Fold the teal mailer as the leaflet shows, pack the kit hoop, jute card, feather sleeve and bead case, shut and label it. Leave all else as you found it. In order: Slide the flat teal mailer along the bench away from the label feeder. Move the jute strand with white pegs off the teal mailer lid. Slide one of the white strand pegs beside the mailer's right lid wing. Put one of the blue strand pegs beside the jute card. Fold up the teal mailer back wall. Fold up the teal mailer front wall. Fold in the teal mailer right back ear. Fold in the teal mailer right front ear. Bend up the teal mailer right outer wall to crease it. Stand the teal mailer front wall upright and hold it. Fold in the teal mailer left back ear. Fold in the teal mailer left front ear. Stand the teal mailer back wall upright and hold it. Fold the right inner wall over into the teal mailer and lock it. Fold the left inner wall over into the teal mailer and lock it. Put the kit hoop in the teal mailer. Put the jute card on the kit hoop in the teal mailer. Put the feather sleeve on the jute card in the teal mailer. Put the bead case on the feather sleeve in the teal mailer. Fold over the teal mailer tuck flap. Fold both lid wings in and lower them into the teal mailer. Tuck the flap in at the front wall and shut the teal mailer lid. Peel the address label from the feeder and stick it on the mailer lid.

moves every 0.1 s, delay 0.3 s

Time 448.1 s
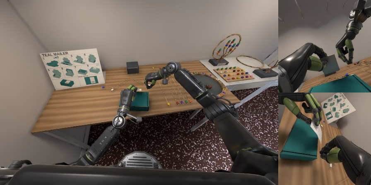C550 R519622370491600503407491536000t515542624i524550625m507551625r490541561l479541555e587589301 L497617353534538586507590457000t516455622i523443624m507442624r490457556l478458551e433629243 E502550

hold
hold
hold
hold
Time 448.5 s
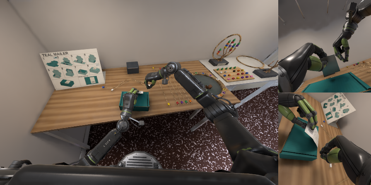C550 R519622370492600503407491536000t515542624i524550625m507551625r490541561l479541555e587589301 L498620351534536587508591459000t516455622i523443624m507442624r490457556l478458551e433629244 E502550

hold
hold
hold
hold
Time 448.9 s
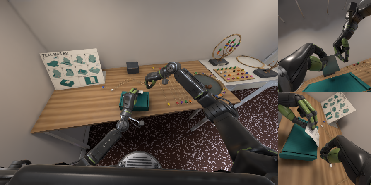C550 R520622370492600503407491536000t515542624i524550625m507551625r490541561l479541555e587589301 L498619352534536587508591459000t516455622i523443624m507442624r490457556l478458551e433629244 E502550

hold
hold
hold
hold
hold
hold
hold
Lm499502499
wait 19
L499505497500498500500
L499510495500497500500
L500510496500497500500
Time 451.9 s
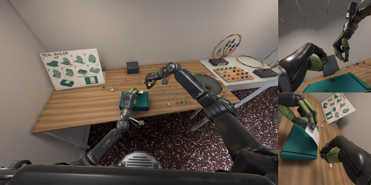C550 R519622370492600503407491536000t515542624i524550625m507551625r490541561l479541555e587589301 L498619352534536587508591459000t516455622i523443624m506442624r490457556l478458551e433629244 E502550

L499508497
L499508495
L499508493
L500510492499500500500t500495499
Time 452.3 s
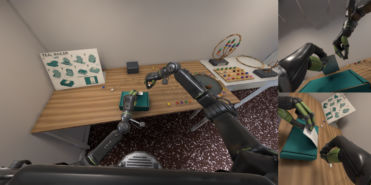C550 R519622370492600503407491536000t515542624i524550625m507551625r490541561l479541555e587589301 L498623350531536588509591459000t516455622i523443624m506442624r490457556l478458551e433629243 E502550

R497499498 L500510492498500500500
R486504496 L500510493497500500500
R474509494 L499509495495500500500i500503499
R467511493 L499509496493500500500
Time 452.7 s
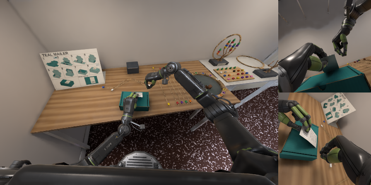C550 R519622370492600503407491536000t515542624i524550625m507551625r490541561l479541555e587589301 L498628348531537588509591459000t515455623i523443624m506442624r490457556l478458551e432628241 E502550

R466511493500499500500 L500508497493500500500
R470513493 L500504498495500500500
R475514495 Li500504499
R485515497
